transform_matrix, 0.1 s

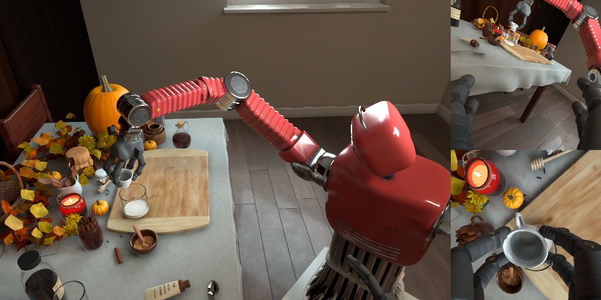R 602 -613 150, 21 -19 -96, -98 -10 -19, 35, tips 19 -26 146, 18 25 146, -18 25 146, -18 -26 146. L 464 38 76, 0 -100 -7, -92 -2 38, 126, tips 18 74 147, 18 -74 147, -18 -74 147, -18 74 147. Camera 993 154 805, -61 -55 -57, -67 75 0
right matrix: 0.059 -0.976 0.210 0.602 -0.976 -0.100 -0.191 -0.613 0.207 -0.193 -0.959 0.150; gripper: 0.035; thumb: 0.019 -0.026 0.146; index: 0.018 0.025 0.146; middle: -0.018 0.025 0.146; ring: -0.018 -0.026 0.146
left matrix: 0.384 -0.923 -0.003 0.464 -0.066 -0.024 -0.997 0.038 0.921 0.384 -0.071 0.076; gripper: 0.126; thumb: 0.018 0.074 0.147; index: 0.018 -0.074 0.147; middle: -0.018 -0.074 0.147; ring: -0.018 0.074 0.147

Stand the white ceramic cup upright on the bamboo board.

right matrix: 0.101 -0.970 0.221 0.596 -0.960 -0.153 -0.235 -0.610 0.261 -0.188 -0.947 0.149; gripper: 0.020; thumb: 0.019 -0.018 0.144; index: 0.019 0.008 0.141; middle: -0.017 0.009 0.141; ring: -0.017 -0.010 0.142
left matrix: 0.385 -0.923 -0.002 0.464 -0.067 -0.026 -0.997 0.038 0.921 0.384 -0.072 0.075
